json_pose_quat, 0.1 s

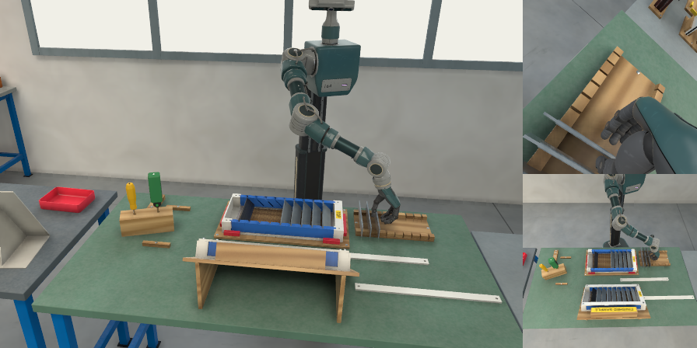R 570 31 45, -13 -31 -94, 36 87 -34, 22, tips 13 23 125, 21 59 126, 4 60 126, -13 68 122, -28 70 109. Base. Camera 1876 -787 926, -87 23 -43, 26 97 0
{"arm": {"position": [0.570, 0.031, 0.045], "rotation": [0.034, -0.190, -0.966, 0.169], "gripper": 0.022, "thumb": [0.013, 0.023, 0.125], "index": [0.021, 0.059, 0.126], "middle": [0.004, 0.060, 0.126], "ring": [-0.013, 0.068, 0.122], "little": [-0.028, 0.070, 0.109]}, "base": [0.000, 0.000, 0.000]}

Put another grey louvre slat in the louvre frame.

{"arm": {"position": [0.569, 0.031, 0.045], "rotation": [0.034, -0.190, -0.967, 0.169], "index": [0.022, 0.059, 0.126]}}
